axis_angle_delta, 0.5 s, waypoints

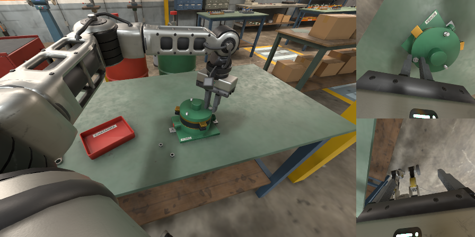R 341 -215 1067, 0 0 -100, 0 -100 0, 110. L 498 172 961, 0 0 -100, 11 99 0, 20. Base. Head 34 43. Camera 109 46 1271, 61 41 -68, 56 -83 0

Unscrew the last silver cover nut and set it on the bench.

left position: 0.0 0.0 -0.1; rotation: -0.07 -0.09 0.99 0.4; gripper: 0.0
base: 0.0 0.0 0.0
